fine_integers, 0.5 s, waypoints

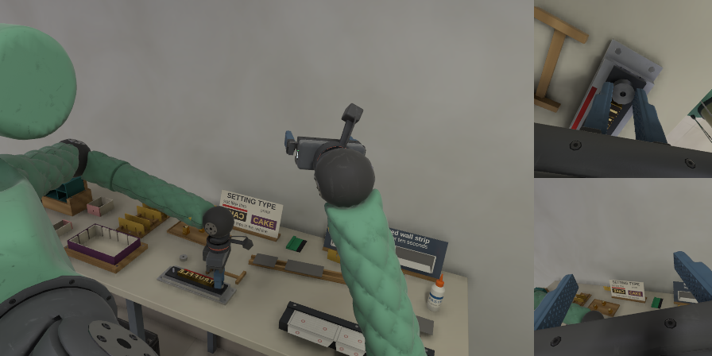R 618 -66 592, 64 77 -7, 76 -64 -5, 110. L 603 243 52, 0 -1 -100, -78 -62 0, 24. Camera 24 -533 859, 63 65 -43, 73 -68 4
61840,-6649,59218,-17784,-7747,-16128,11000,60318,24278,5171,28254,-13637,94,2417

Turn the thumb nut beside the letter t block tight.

61842,-6629,59212,-17770,-7743,-16137,11000,60374,24224,5217,28213,-13720,73,3963
